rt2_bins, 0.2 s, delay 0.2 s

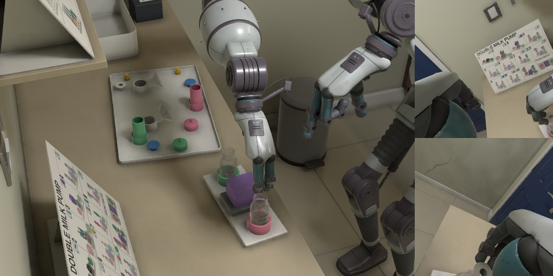R 719 152 173, 0 2 -100, 42 91 2, 27, tips 22 33 153, 34 81 155, 9 81 154. L 644 296 413, 0 0 -100, -100 0 0, 83, tips 22 14 152, 22 -126 154, 8 -54 93. Base. Camera 1371 1058 1213, -38 -67 -64, -87 50 -1

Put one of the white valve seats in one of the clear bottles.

0 128 128 127 128 128 128 229 127 126 128 128 128 128 128 130 128 128 128 128 128 128 128 76 128 128 128 128 128 128 128 128 128 128 128 128
